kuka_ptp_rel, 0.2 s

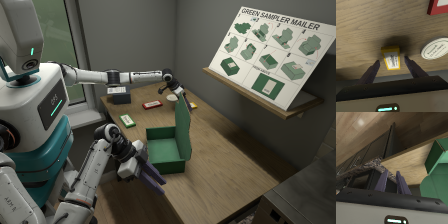R joints 65 43 -64 125 41 -101 77, 514 -191 144, 61 -11 -79, 18 98 0, 30. L joints 57 42 -40 51 48 -64 23, 683 508 24, 49 14 -86, -39 92 -7, 91. Torso joints 382. Base. Camera 506 -677 775, 4 83 -56, 100 -4 2

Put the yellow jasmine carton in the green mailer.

R: PTP_REL {A1 0.01, A2 -0.04, A3 -0.01, A4 -0.05, A5 0.00, A6 0.00, A7 -0.02}
L: PTP_REL {A1 -0.02, A2 -0.26, A3 -0.02, A4 -0.56, A5 -0.04, A6 0.38, A7 -0.21}
